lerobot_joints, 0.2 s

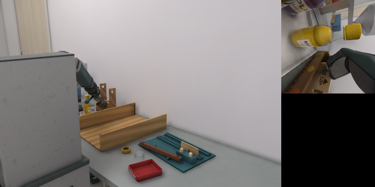R joints 56 72 56 -3 -51, 499 -676 58, -15 -61 -77, 95 -30 6, 1, tips 15 38 124, 25 53 126, 7 54 125. Torso joints 642. Base. Camera -781 250 555, 68 -68 -26, -71 -70 0
{"j1.pos": 55.8, "j2.pos": 72.3, "j3.pos": 56.1, "j4.pos": -2.6, "j5.pos": -50.8, "grip.pos": 1, "thumb_x.pos": 15.3, "thumb_y.pos": 37.9, "thumb_z.pos": 124.2, "index_x.pos": 24.7, "index_y.pos": 53.5, "index_z.pos": 125.7, "middle_x.pos": 6.5, "middle_y.pos": 53.7, "middle_z.pos": 125.4, "t1.pos": 641.8, "forward.pos": 0.0, "left.pos": 0.0, "turn_left.pos": 0.0}

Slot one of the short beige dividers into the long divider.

{"j1.pos": 55.9, "j2.pos": 73.1, "j3.pos": 55.5, "j4.pos": -2.8, "j5.pos": -50.8, "grip.pos": 1, "thumb_x.pos": 17.8, "thumb_y.pos": 53.8, "thumb_z.pos": 118.3, "index_x.pos": 22.5, "index_y.pos": 45.7, "index_z.pos": 122.7, "middle_x.pos": 5.2, "middle_y.pos": 46.2, "middle_z.pos": 121.0, "t1.pos": 641.7, "forward.pos": -0.2, "left.pos": 0.0, "turn_left.pos": 0.0}
